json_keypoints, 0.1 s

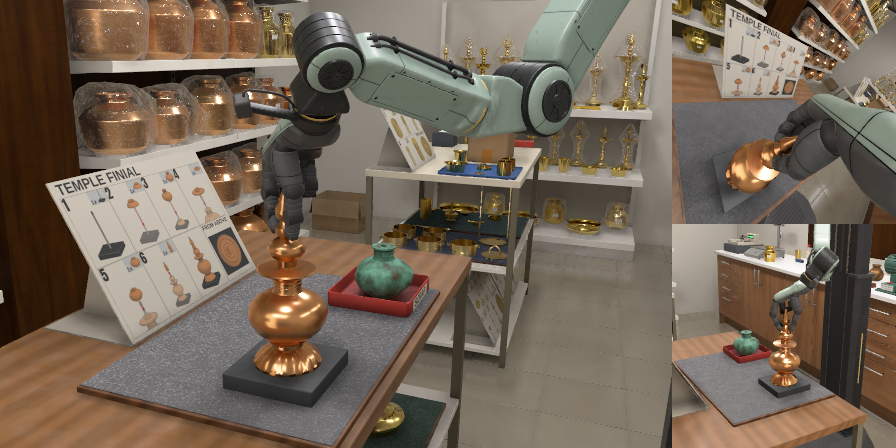R 538 363 246, 0 -1 -100, 60 -80 1, 19, tips 18 35 148, 31 74 150, 8 73 149, -13 52 67. Camera 204 1152 476, 30 -92 -26, -95 -32 1
{"arm": {"points": [537.7, 363.4, 366.2, 526.4, 378.3, 246.1, 549.9, 347.0, 246.3], "thumb": [18.0, 35.4, 148.2], "index": [31.5, 74.3, 149.9], "middle": [8.1, 73.0, 149.0], "ring": [-13.3, 52.0, 67.4]}}

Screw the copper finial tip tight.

{"arm": {"points": [537.8, 363.7, 366.1, 530.2, 374.0, 246.1, 545.5, 353.9, 246.0], "thumb": [18.0, 36.4, 148.2], "index": [31.5, 73.3, 149.9], "middle": [8.1, 72.0, 149.0]}}
